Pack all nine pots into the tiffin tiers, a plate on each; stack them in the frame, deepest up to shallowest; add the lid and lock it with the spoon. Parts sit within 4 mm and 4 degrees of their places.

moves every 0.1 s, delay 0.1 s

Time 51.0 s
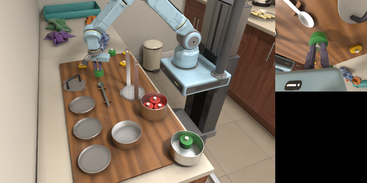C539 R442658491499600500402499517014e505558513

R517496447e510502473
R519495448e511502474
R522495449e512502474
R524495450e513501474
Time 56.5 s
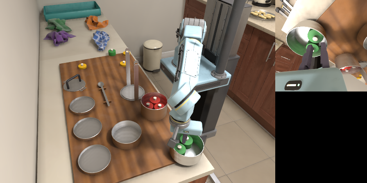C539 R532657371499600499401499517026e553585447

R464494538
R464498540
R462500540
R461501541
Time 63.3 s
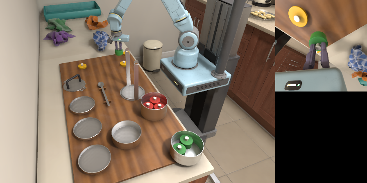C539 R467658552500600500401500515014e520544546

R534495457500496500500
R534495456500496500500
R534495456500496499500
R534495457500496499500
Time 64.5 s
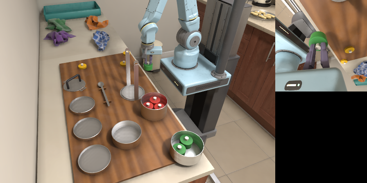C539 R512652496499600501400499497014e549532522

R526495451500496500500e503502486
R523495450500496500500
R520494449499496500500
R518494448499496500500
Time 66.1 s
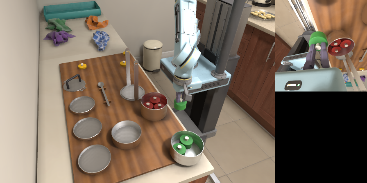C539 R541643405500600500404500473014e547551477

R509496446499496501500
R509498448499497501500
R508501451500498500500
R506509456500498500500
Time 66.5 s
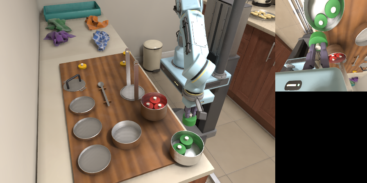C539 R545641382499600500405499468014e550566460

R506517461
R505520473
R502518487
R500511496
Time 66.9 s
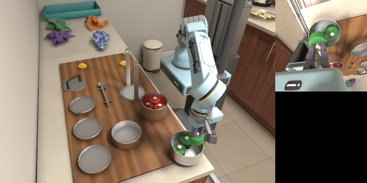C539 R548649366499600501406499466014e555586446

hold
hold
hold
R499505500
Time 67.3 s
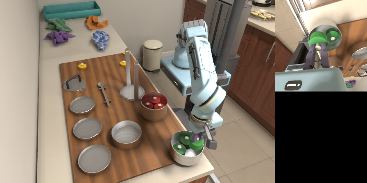C539 R548651365499600500406499466014e554586446

R499511500
R499516500e494506499
R500517500
R500517500
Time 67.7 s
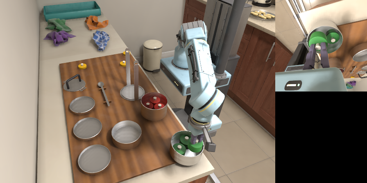C539 R548655365499600500406499466014e553588445

R501517500
R500517500
R500516500
R501513500
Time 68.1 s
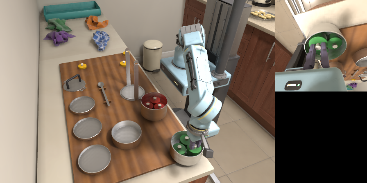C539 R548662365499600500406499466014e552591444

R501509499
hold
R500501500
hold
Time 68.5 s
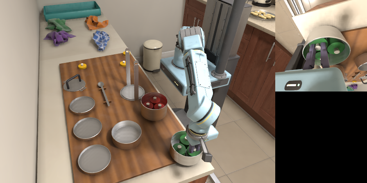C539 R548666365499600500406499466014e552593443

hold
R500501500500500500510
R500501500500500500506
hold
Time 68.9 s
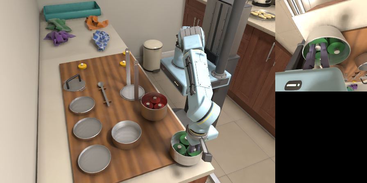C539 R548666365499600500406499466015e552592443

hold
hold
hold
R499491499
R498482499
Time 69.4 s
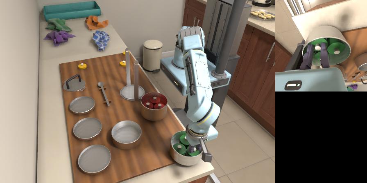C539 R548667365499600500406499466020e552592443

R498473502
R498470507500500500506
R495471519
R492477533
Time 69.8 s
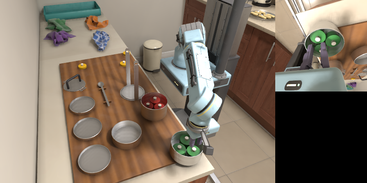C539 R547656366499600500406499466022e553587446

R488485543
R488493548e484458536
R487499552
R486502554
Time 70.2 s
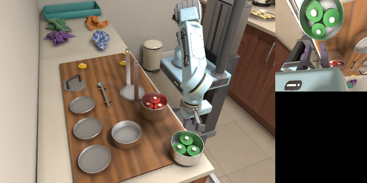C539 R543650383499600500406499466026e547568459

R487503553
R487504553
R486504553
R486504554e492479534
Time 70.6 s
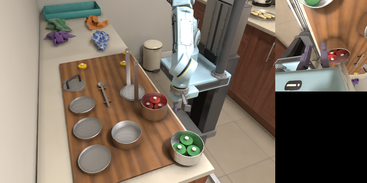C539 R536651406499600499406499466026e543555474

R487504553
R487503553
R487503553
R486504553
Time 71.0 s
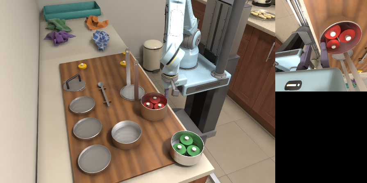C539 R530652429499600499406499466026e541546489

R485504553
R486503553
R484503552
R482504551e495492529
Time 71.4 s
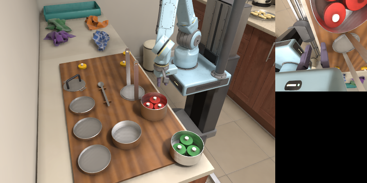C539 R524654452499600500406499466026e541540501

R480504551
R479504550
R477503549
R475503548
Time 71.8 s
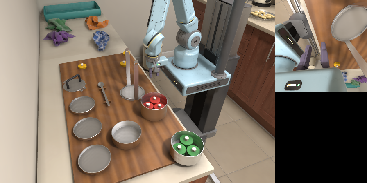C539 R515656474499600500406499466026e539537513

R473504548
R471504546
R470504545
R469503545
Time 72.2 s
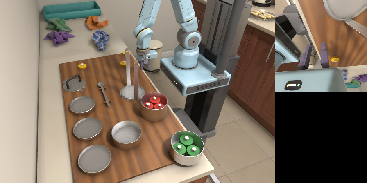C539 R503657495499600500406499466026e535536523

R468503545e484505527
R468504544
R468505545500500500500
R469505544
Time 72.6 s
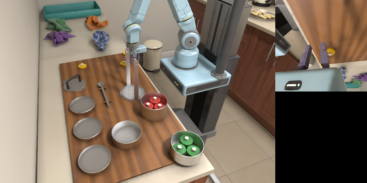C539 R489659514499600500406499466026e528539534

R471508541
R474511538
R482512526
R490511514
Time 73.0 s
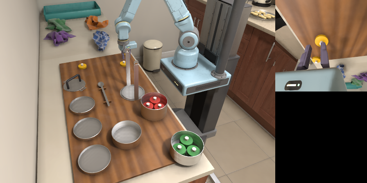C539 R476662532500600500406500466026e520543544

R495507505
hold
hold
hold
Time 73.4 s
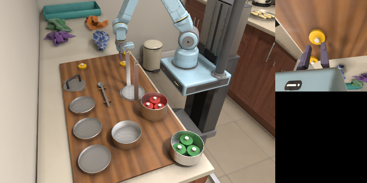C539 R473665536500600500406500466026e517546546

R501505500
R502510500
R502513500
R501513500
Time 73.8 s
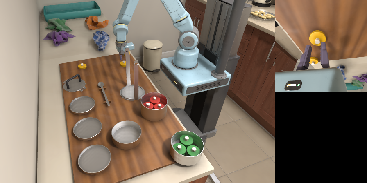C539 R473667536499600500406500466026e516547546

R501511500
R501508501
R501504500
hold
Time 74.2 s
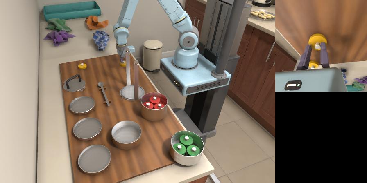C539 R474672536499600500406499466026e512549545

hold
R500500500500500500474
hold
hold
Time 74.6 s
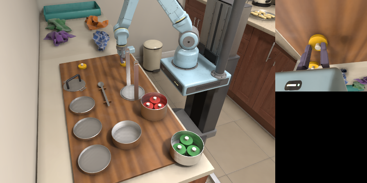C539 R474673536499600500406499466024e512549545

hold
hold
hold
R500495499
R499490496
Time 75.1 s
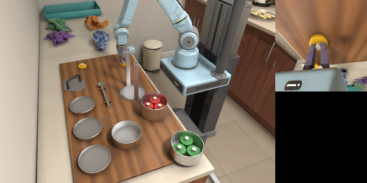C539 R474673536499600500406499466014e512549545

R495489484
R491491470e499499487
R487492458
R485493451500499500500
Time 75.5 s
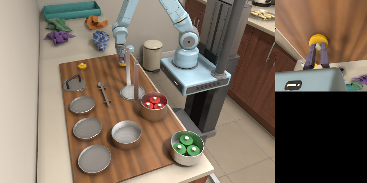C539 R472668527500600500406500466014e513548540

R484494447500498500500
R484495448
R484495448500499500500
R484495447500498500500
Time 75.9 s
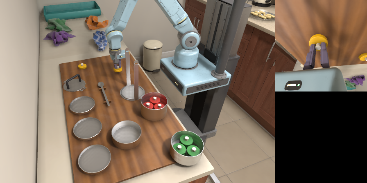C539 R466666507500600500407500464014e511550530

R485495448e491512475
R485495448499498500500e490514476
R485495447e490515474
R486495447500499501500e491515471
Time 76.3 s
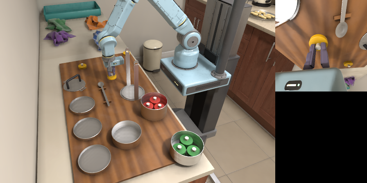C539 R459663484500600500407500462014e507555518

R490495447500498501500
R494495445
R499495446500499500500
R503495446500498500500
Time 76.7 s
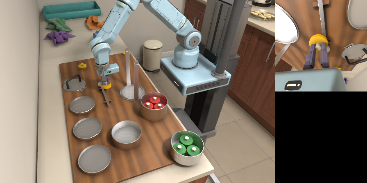C539 R455661461500600500408500460014e504562505

R509494447
R514494447
R519495449500499500500e508512472
R522495450500498500500e509512473
